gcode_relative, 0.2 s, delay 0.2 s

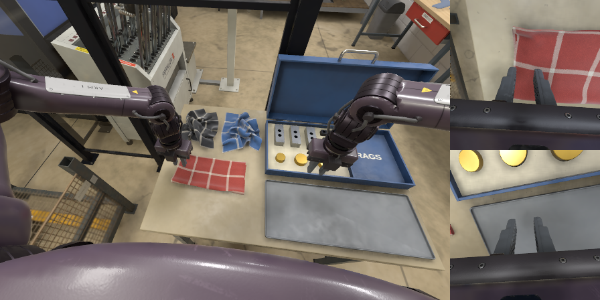R 435 -240 132, 0 1 -100, -9 -100 -1, 24. L 459 219 43, 0 0 -100, -6 -100 0, 24. Base. Head 7 56. Camera 127 8 647, 56 7 -83, 12 -99 0

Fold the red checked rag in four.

T1 G91 G1 X0.5 Y-1.9 Z-0.8 A0.2 B0.0 C0.5 S25.6
T2 G91 G1 X-0.3 Y-0.3 Z-7.2 A0.1 B-0.3 C0.3 S28.4
